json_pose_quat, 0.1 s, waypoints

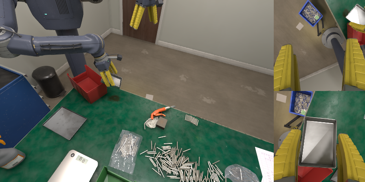R 503 264 187, 10 30 -95, 95 -31 0, 82. L 392 466 446, 0 0 -100, 41 -91 0, 110. Camera 1088 218 756, -62 22 -76, 26 96 7
{"right": {"position": [0.503, 0.264, 0.187], "rotation": [0.095, -0.798, -0.581, -0.129], "gripper": 0.082}, "left": {"position": [0.392, 0.466, 0.446], "rotation": [0.000, 0.978, 0.208, 0.000], "gripper": 0.110}}

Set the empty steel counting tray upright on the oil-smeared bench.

{"right": {"position": [0.524, 0.278, 0.172], "rotation": [0.162, -0.733, -0.634, -0.184], "gripper": 0.072}}
